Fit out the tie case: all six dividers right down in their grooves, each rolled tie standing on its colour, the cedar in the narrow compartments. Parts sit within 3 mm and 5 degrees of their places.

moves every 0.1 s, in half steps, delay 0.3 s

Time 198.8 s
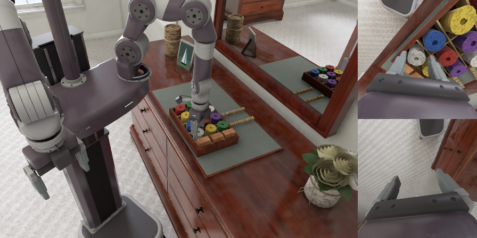C541 R435634344499600501565500576094e406532388 L522700458500600500549500587056e514573461

L498510501
hold
hold
L497500499500500500488
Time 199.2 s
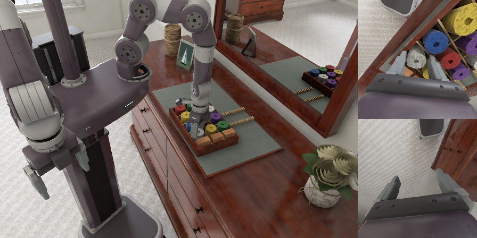C541 R435634344499600501565500576094e406532388 L522703459499600500549500587056e514577461

hold
hold
hold
L498498501500500500492
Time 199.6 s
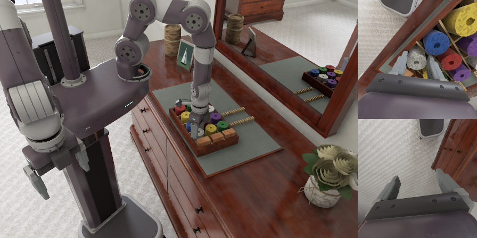C541 R435634344499600501565500576094e406532388 L522704458500600500549500587050e514578461

L497496499
L497494499
L497496499
L497502499
hold
L497500499499500498510
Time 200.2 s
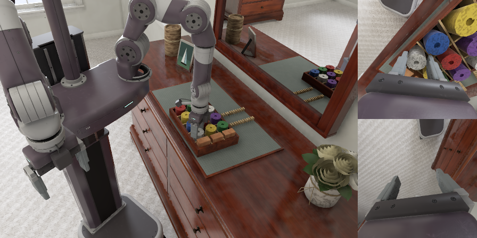C541 R435634344499600501565500576094e406532388 L522704458500600500549500587050e514577460

L498500501499500498505
hold
hold
hold
